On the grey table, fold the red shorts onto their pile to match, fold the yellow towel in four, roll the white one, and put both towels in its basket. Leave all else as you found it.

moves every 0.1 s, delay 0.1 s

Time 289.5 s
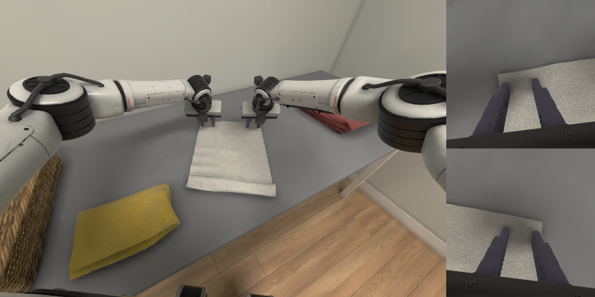C546 R532613391501586552600499498038e566532293 L482613393502586551600501495038e431538305 E506546

hold
R500502500 L500501500
L500502500
hold
L500502500
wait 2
R500502500500500500492 L500502500500500500492
hold
L501503500
hold
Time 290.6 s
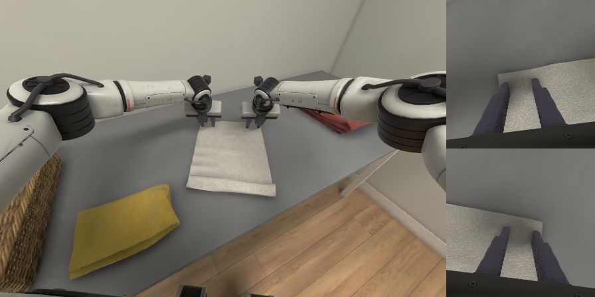C545 R532613391501585552600499498038e566532293 L482613394502585552600501495037e431538305 E506546

R500503500
hold
R499503500499500500496 L500503500499500500496
L501503500
R498503500500500500494 L502503500500500500494
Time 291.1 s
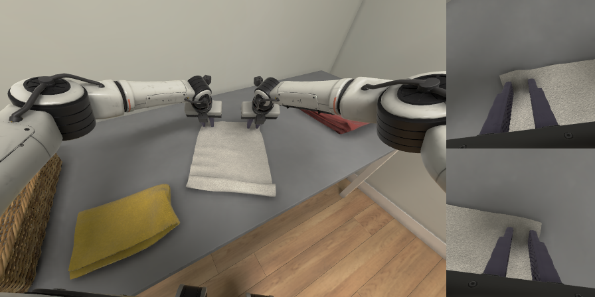C545 R532613391501586552600499498026e566533293 L482613394502586552600501495026e431538306 E506546

L502503500
R498503500499500500494 L502504500499500500494
R497503501 L503504500499500500500
R498503501500500500495 L502504500500500500495
